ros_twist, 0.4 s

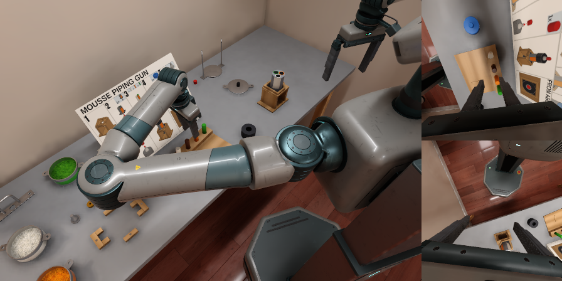R 361 -109 298, 0 0 -100, 0 100 0, 128. L 415 427 128, 8 -14 -99, 88 47 0, 44. Base. Camera -221 516 888, 59 -15 -79, -29 -96 -3

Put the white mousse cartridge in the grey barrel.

right_twist: {linear: {x: 0.000, y: 0.000, z: 0.000}, angular: {x: 0.00, y: 0.00, z: 0.00}}
right_gripper: {position: 0.128}
left_twist: {linear: {x: -0.035, y: 0.089, z: -0.053}, angular: {x: 0.19, y: 0.09, z: 0.00}}
left_gripper: {position: 0.041}
cmd_vel: {linear: {x: 0.000, y: 0.000}, angular: {z: 0.000}}
